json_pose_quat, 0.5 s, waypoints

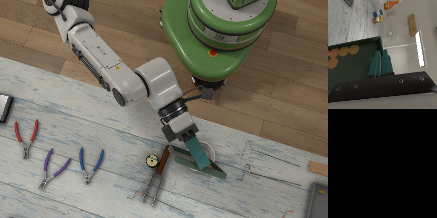R 502 622 255, -7 96 -28, 8 29 95, 5. Camera 614 653 1007, -12 -24 -96, -89 45 0
{"arm": {"position": [0.502, 0.622, 0.255], "rotation": [0.050, -0.013, -0.801, -0.596], "gripper": 0.005}}

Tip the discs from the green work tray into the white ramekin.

{"arm": {"position": [0.481, 0.571, 0.250], "rotation": [0.014, 0.045, -0.703, -0.709], "gripper": 0.000}}
